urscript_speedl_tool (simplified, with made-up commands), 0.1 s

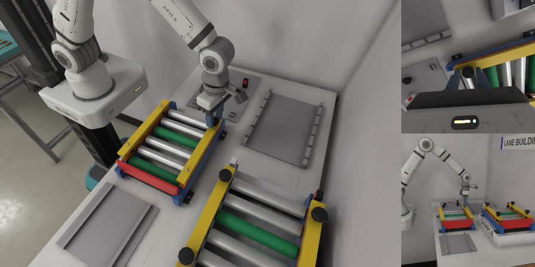R 28 524 482, -1 100 0, -64 0 -77, 37. Base. Camera 1501, -2 78 63, 100 3 0

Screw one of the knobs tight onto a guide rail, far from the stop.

speedl(in_tool([0.000, 0.000, 0.000, 0.00, 0.00, 0.00]), a=5)
rq_move(169)
set_base([0.000, 0.000, 0.00])
